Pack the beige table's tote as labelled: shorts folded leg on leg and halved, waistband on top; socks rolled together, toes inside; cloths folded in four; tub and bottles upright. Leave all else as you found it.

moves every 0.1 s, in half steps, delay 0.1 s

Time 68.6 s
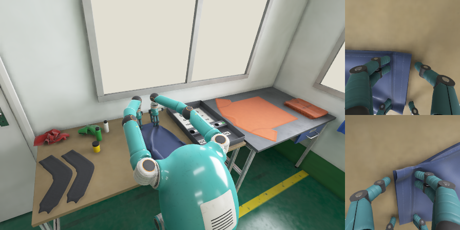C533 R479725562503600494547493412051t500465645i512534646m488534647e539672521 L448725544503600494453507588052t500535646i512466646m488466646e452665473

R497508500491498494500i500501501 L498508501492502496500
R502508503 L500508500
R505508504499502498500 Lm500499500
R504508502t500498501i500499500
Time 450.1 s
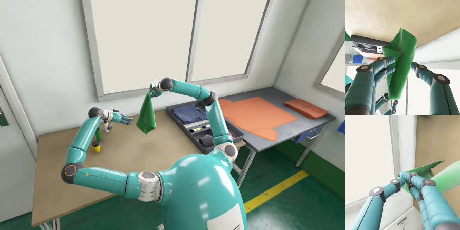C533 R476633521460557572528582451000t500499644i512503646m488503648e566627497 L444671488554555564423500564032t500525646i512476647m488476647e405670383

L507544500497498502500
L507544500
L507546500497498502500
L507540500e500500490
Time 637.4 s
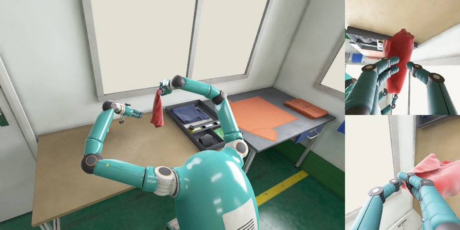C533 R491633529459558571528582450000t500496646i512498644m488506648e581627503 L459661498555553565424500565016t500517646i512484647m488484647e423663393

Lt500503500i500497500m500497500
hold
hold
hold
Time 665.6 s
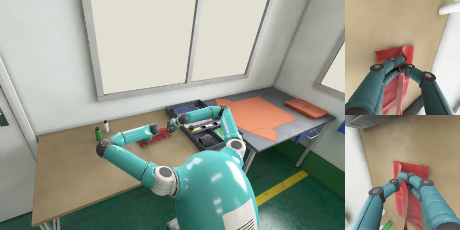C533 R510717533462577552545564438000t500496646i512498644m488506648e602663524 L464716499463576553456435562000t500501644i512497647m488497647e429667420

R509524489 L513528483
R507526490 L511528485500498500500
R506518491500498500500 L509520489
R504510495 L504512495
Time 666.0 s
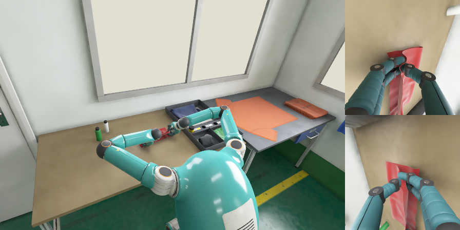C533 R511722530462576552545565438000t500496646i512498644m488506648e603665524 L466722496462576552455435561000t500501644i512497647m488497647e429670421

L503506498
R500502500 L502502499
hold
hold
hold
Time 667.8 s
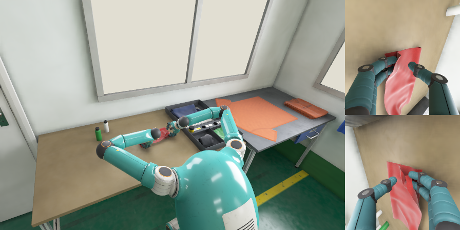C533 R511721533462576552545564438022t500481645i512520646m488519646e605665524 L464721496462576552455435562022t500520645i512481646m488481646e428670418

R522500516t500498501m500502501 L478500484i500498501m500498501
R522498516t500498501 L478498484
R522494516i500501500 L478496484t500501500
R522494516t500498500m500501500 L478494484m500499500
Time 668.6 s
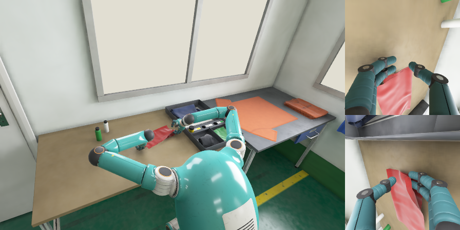C533 R520717539462576552545564438027t500477645i512521646m488522647e616663523 L455717490462576552455435562027t500522645i512478647m488478647e425666406

R508464507499500498500t500498500i500502500m500502500 L491466494497498500500t500502500i500498500m500498500
R504464505492500493500i500502500 L494464499491498494500t500502500
R500462503486500488500t500498500i500503500m500502500 L498462501485500489500t500502500i500498500m500498500
R496460501482500486500i500502500 L500460503482500486500t500502500
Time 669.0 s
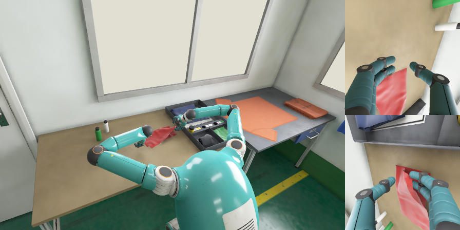C533 R522708540465581547548559435031t500475645i512524647m488524647e616658522 L454708489465581547452441565032t500525645i512476647m488476647e425662405

R496462501482500486500t500498500i500502500m500502500 L501462504482500486500t500502500i500498499m500498499
R496462501482500486500 L501462504482500486500
R497464500483500487500 L500464503483500487500m500499500
R497478500489500491500e482482496 L501478502490500493500i500499500
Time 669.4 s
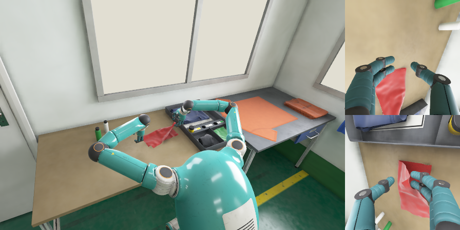C533 R521700540474590535553544428035t500473645i512526647m488525647e611654521 L454700489474590535447456572035t500527645i512475646m488475646e427658408

L501492502
R500500500
hold
hold
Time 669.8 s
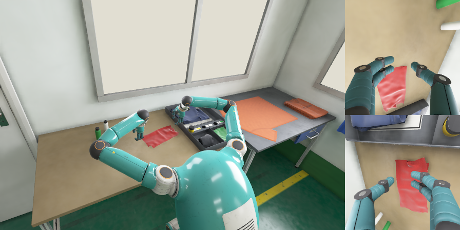C533 R521699540476591534554542427035t500473645i512526647m488526647e610653521 L454699489475591534446458573035t500527645i512474646m488474647e427658409

L514502505495498496500
L529504509491498491500m500501500
L546508516487496489500t500496499i500502500m500503499
L557512517485494486500t500497500i500503500m500502500e521498556
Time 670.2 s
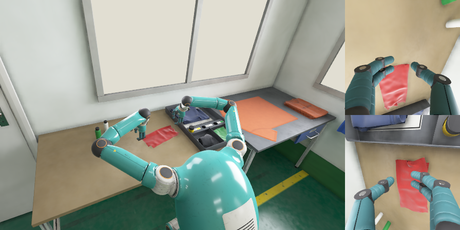C533 R521699540476591534554542427035t500473645i512526647m488526647e610653521 L462701491480594526442467575033t500525645i512475646m488476646e429658415

L563518518481496484500t500496499m500504499e526496560
L561524520480496483500t500498500m500502500
L560528521480494483500t500497500i500502500m500502500
L556532519481494484500t500493499i500505499m500505499
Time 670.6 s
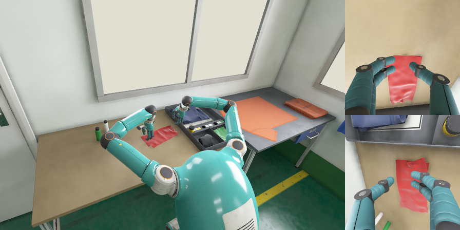C533 R521699540476591534554542427035t500473645i512526647m488526647e610653521 L474705495490599512437484576028t500523645i512477646m488478646e436659428

L552538517484494485500t500499500i500501500m500501500
L547542513485494486500t500496499i500504499m500505499
L534534510489494491500t500503501i500499501m500499501
L519524506494496495500t500503501
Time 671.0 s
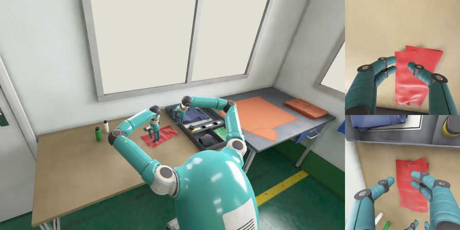C533 R521699540476591534554542427035t500473645i512526647m488526647e610653521 L484713497499600500432499574021t500519644i512480646m488481646e441663437

L508512501
hold
Lm500499500
hold
L500500503
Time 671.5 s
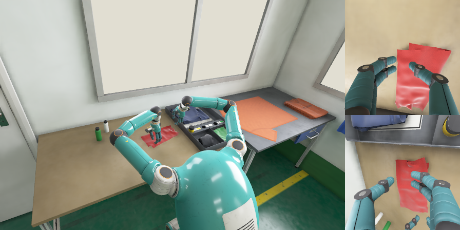C533 R521699540475591534554542427035t500473645i512526647m488526647e610653521 L486715498500600500432500573026t500522645i512479647m488479647e441664438

L498504504
L496508505t500501500i500499500m500499500
L493514508
L491520509m500498500
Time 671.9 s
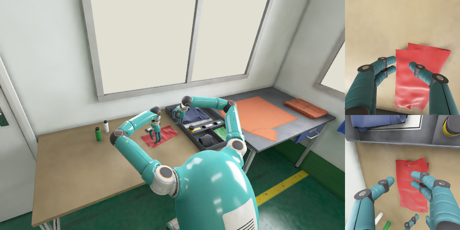C533 R521699540475591534554542427035t500473645i512526647m488526647e610653521 L484717499500600500432500573028t500523645i512478647m488478647e441665439

L493524508t500501500i500499500m500499500
L495524504501502502500
L497522502
L498522501
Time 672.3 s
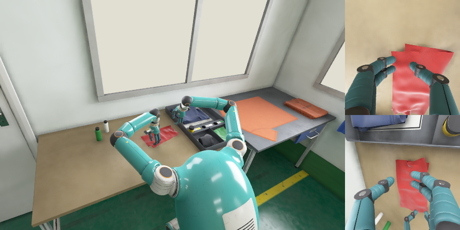C533 R521699540475591534554542427035t500473645i512526647m488526647e610653521 L483722500500600500433500574029t500524645i512477647m488477647e441668439

L500518500
L500510500
L500504500
hold
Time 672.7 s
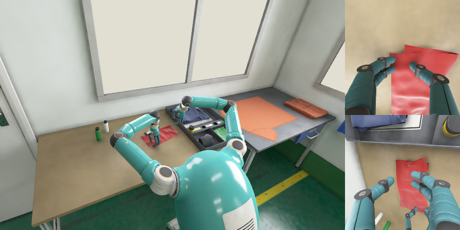C533 R521699540475591534554542427035t500473645i512526647m488526647e610653521 L483725500500600500433500574029t500524645i512477647m488478647e441669439

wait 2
L500502500
L500504500
L500506500
L500508500
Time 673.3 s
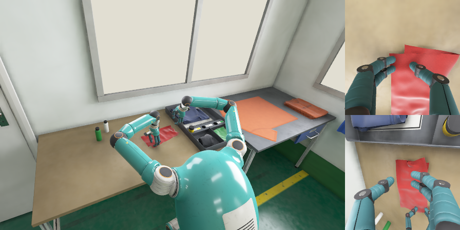C533 R521699540475591534554542427035t500473645i512526647m488526647e610653521 L483725500500600500433500574029t500524645i512477647m488478647e441670439

L500508500
L500510500
hold
Lm500499500
L498508501t500498500i500501500m500501500
L497508502t500494498i500504499m500504499
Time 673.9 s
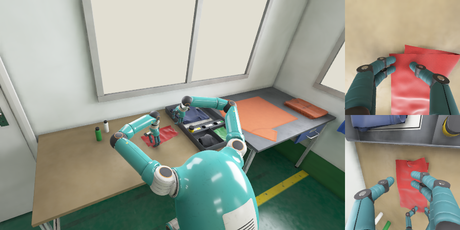C533 R521699540475591534554542427035t500473645i512526647m488526647e610653521 L483726500500600500433500574029t500523645i512478646m488478646e441670439

L498508504t500488496i500509497m500509497
L497508502t500482493i500515495m500515495
L495506504t500481492i500516495m500516495
L495504504t500486494i500512496m500513496
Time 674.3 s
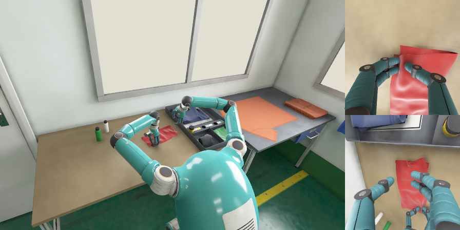C533 R521699540476591534554542427035t500473645i512526647m488526647e610653521 L483726501500600500433500574000t500507639i512490642m488490642e441670439

L498504504t500491497i500509498m500509498
L498504504t500495499i500506499m500505499
L495508504t500495499
Lt500495499i500505499m500505499
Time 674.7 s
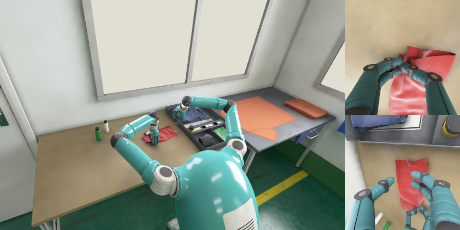C533 R521699540475591534554542427035t500473645i512526647m488526647e610653521 L482727502500600500433500574000t500505640i512493643m488493643e441671439

L495508504t500493497i500507498m500507498
L495508504i500508498
L495510504t500489495i500511496m500510496
L495508504i500511496m500511496
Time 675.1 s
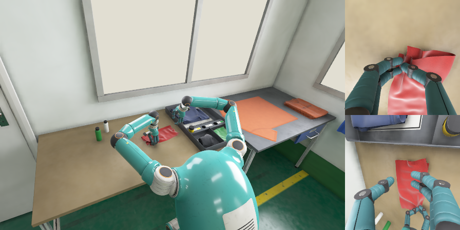C533 R521699540475591534554542427035t500473645i512526647m488526647e610653521 L482726502500600500433500574000t500505640i512493643m488493643e441671440

L495508504t500488495i500511496
L495508504t500488494
Li500512495m500512495
Lt500487493i500513495
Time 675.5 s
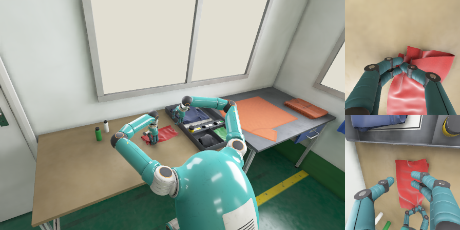C533 R521699540475591534554542427035t500473645i512526647m488526647e610653521 L481726503500600500433500574000t500504641i512493644m488494644e441671440

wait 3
L497508500
hold
Lm500512495
hold
hold
L498500501
L498498501
L498492501t500486493i500513494m500513494
L497484500
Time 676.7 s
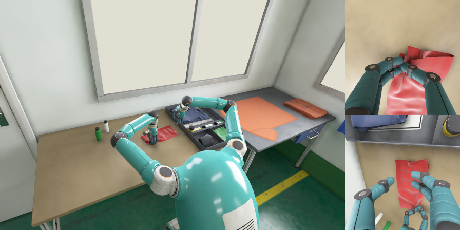C533 R521699540476591534554542427035t500473645i512526647m488526647e610653521 L481726503500600500433500574000t500505641i512493644m488494644e441670440

L496478501i500514494
L496478501499500498500t500485492
L497480502
L494482502500502500500
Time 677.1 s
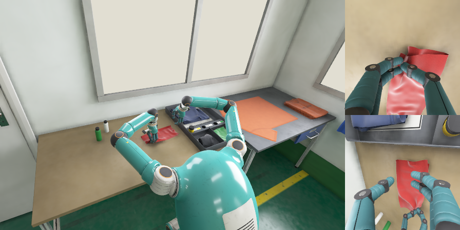C533 R521699540475591534554542427035t500473645i512526647m488526647e610653521 L480721503500600500433501574000t500504642i512493645m488494644e441668440

L491482501500504500500m500514494
L490482503500504500500i500515493
L492486503
L496492501m500514493
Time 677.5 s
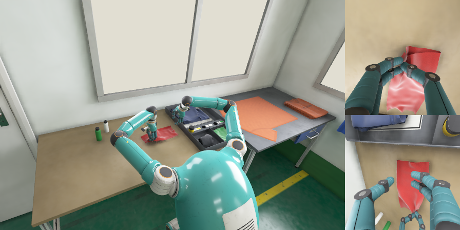C533 R521699540475591534554542427035t500473645i512526647m488526647e610653521 L478717504500600500434500575000t500505642i512493645m488494645e441667439

Lt500484491
hold
hold
hold
R498510497495502496500 L500502500500502500500
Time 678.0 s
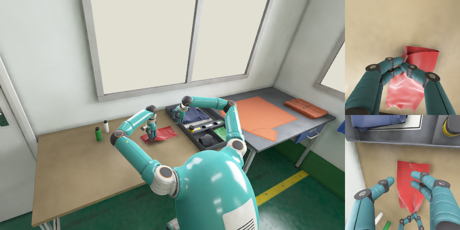C533 R521699540475591534554542427035t500473645i512526647m488526647e610653521 L478717504500600500434500575000t500505642i512493645m488494645e441666439

R496520495490504493500t500501500i500499500m500499500 L502504499
R494532492485504489500 L503508498500502500500
R494540492479504485500 L504508495500502500500
R492544493475506483500i500499500 L504508495500504500500
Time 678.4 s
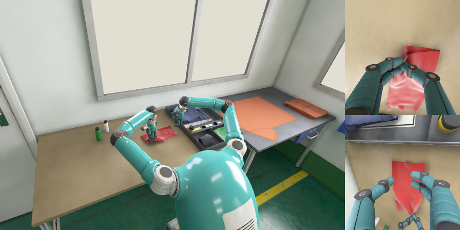C533 R520706538484596523554528421034t500474645i512525647m488525647e604655522 L478718503500600500436500577000t500505642i512493645m488494645e441667439

R492546493475506483500m500499500 L504508495
R494548495479504485500t500504499i500497499m500496499 L505508496500504500500
R498546497483504487500t500501500i500499500m500499500 L505508496
R498546497486504491500t500504499i500497499m500497499 L504510495500502500500
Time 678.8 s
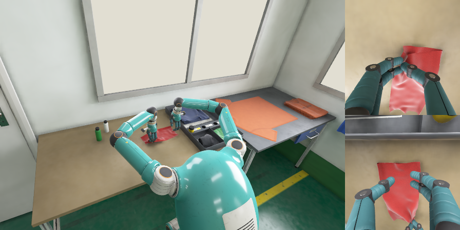C533 R519716537496600507553509416030t500476645i512523646m488523646e596661523 L479720502500600500438500578000t500505642i512493645m488494645e441668439

R498544497488502494500t500500501i500500501m500501500e481516501 L504510495500502500500
R497534500492502496500 L504506495500502500500
R497520500495502496500 L503502498500502500500
R500510500t500499500
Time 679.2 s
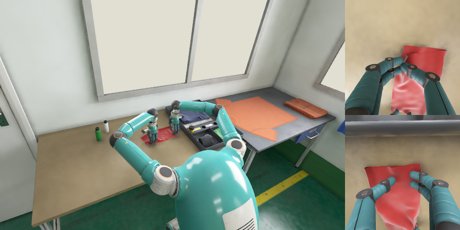C533 R519724536500600500552500415030t500476646i512523647m488523646e592664523 L480721501500600500439500579000t500505642i512493645m488494645e440668438

R500502500
L500500500
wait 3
R500502500
R500506500
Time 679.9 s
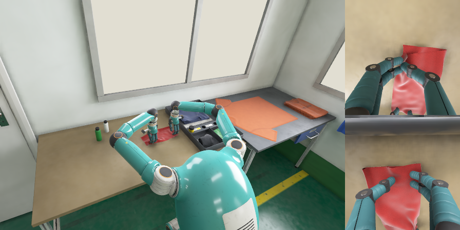C533 R519724536500600500552500415031t500476646i512523647m488523646e592664523 L480721501500600500439500579000t500505642i512493645m488494645e440668438

R500508500
R500510500
R500510500
R500510500
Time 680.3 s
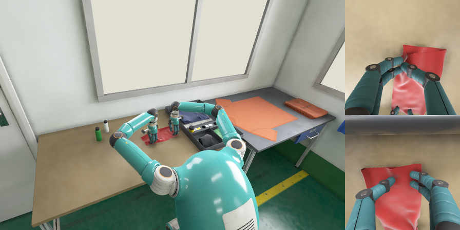C533 R519726536500600500552500415031t500476646i512523647m488523646e592665523 L480721501500600500439500579000t500505642i512493645m488494645e440668438

R500510500
R500510500
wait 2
Lt500489494i500511495m500510495
Rm500500501 Lt500493497i500508497m500507497
L497500500t500495498i500506498m500505498
L494500499500502500500t500497500i500504499m500503499
L492500496t500498500
L492500496t500499500i500503499m500502499
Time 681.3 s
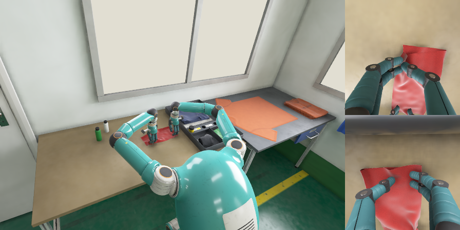C533 R519726536500600500552500415030t500476646i512523646m488523647e592665523 L479721501500600500440500580000t500505643i512493646m488494645e440668438

Ri500501500 L490500497500502500500
L490500497t500499500m500502499
Rt500501500 L490500497i500503499
L492500496500502500500t500500501
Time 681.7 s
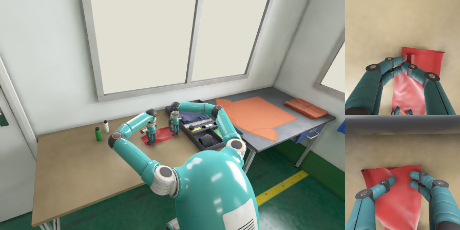C533 R519726536500600500552500415030t500476645i512523646m488523647e592665523 L478721500500600500440500580000t500506643i512493646m488494646e439668436

Ri500501501 L492500496
L490500497
L489500495
Rm500501500 L489500495500502500500t500498499
